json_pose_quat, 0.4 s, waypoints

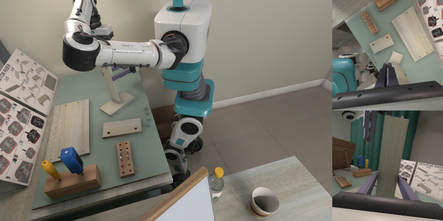R 432 97 974, 41 91 1, 91 -41 0, 70. L 365 201 1111, -1 0 -100, 99 13 -1, 6. Base. Camera -105 863 1534, 20 -69 -69, -97 -25 -4
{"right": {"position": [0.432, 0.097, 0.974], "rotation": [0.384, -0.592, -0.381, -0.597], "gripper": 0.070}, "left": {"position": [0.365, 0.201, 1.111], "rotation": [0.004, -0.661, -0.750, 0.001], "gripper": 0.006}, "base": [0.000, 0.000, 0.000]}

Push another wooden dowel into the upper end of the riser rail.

{"right": {"position": [0.432, 0.097, 0.973], "rotation": [0.385, -0.592, -0.380, -0.597], "gripper": 0.060}, "left": {"position": [0.408, 0.134, 1.187], "rotation": [0.001, -0.661, -0.750, 0.000], "gripper": 0.000}}
